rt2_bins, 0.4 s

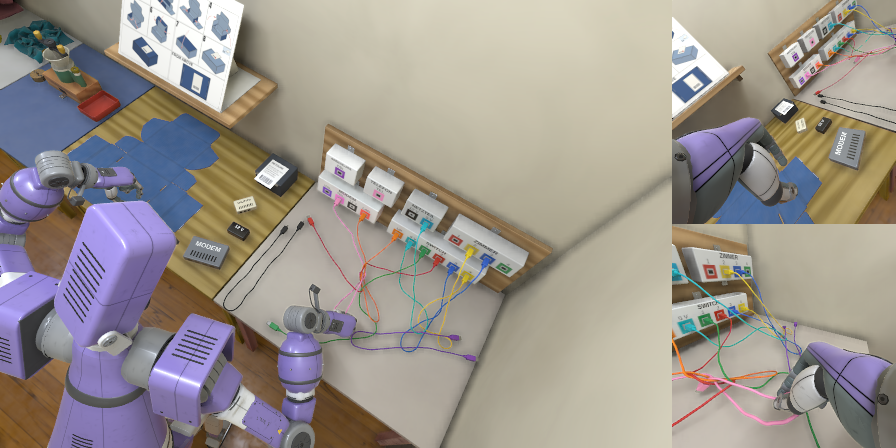R 377 -470 90, 50 -4 -87, -9 -100 0, 0, tips 15 39 125, 16 54 126, 6 45 63, -10 43 56. L 459 220 264, 0 -1 -100, -82 57 0, 15, tips 15 -25 124, 15 -68 125, 6 -43 75, -10 -40 67. Base. Camera -11 -427 1251, 51 5 -86, 27 -96 10

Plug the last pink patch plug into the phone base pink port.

0 128 125 123 128 128 131 255 128 128 128 128 128 128 128 128 128 128 128 128 128 128 128 128 128 128 213 128 128 128 128 128 128 128 128 128 128 128 128 128 128 128
